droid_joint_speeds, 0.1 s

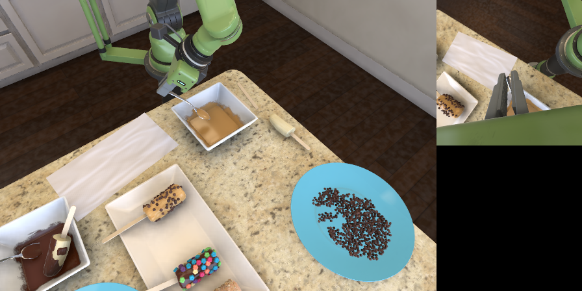R joints -38 10 124 -55 86 -63, 236 42 125, 2 -60 -80, -100 -3 0, 9. Camera 673 228 608, -54 -6 -84, -13 99 2

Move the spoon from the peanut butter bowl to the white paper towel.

[0.76, -0.47, 0.19, 1.04, -0.91, -0.79, 0.93]
